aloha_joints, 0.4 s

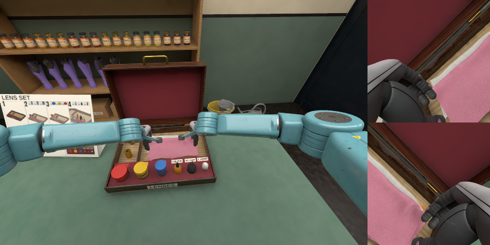R joints 81 27 -97 92 -141 66 -101, 555 -93 97, 0 0 -100, 100 2 0, 28, tips 15 25 125, 21 68 125, 4 68 125. L joints 85 30 -104 96 40 -64 84, 549 117 96, 1 0 -100, -100 -1 -1, 28, tips 15 -26 124, 21 -69 126, 4 -68 125. Torso joints 371. Base. Head -5 42. Camera 131 -7 594, 74 -6 -67, -9 -100 0
[1.481, 0.520, -1.807, 1.667, 0.699, -1.113, 1.466, 0.29, 0.015, -0.026, 0.124, 0.021, -0.069, 0.126, 0.004, -0.068, 0.125, 1.409, 0.464, -1.697, 1.608, -2.456, 1.147, -1.763, 0.29, 0.015, 0.025, 0.125, 0.021, 0.068, 0.125, 0.004, 0.068, 0.125, 0.371, 0.000, 0.000, 0.000, -0.086, 0.734]

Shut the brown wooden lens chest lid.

[1.484, 0.520, -1.803, 1.667, 0.705, -1.115, 1.461, 0.29, 0.015, -0.026, 0.124, 0.021, -0.069, 0.126, 0.004, -0.069, 0.125, 1.411, 0.464, -1.697, 1.611, -2.453, 1.151, -1.763, 0.29, 0.015, 0.025, 0.124, 0.021, 0.068, 0.125, 0.004, 0.068, 0.125, 0.371, 0.000, 0.000, 0.000, -0.084, 0.733]
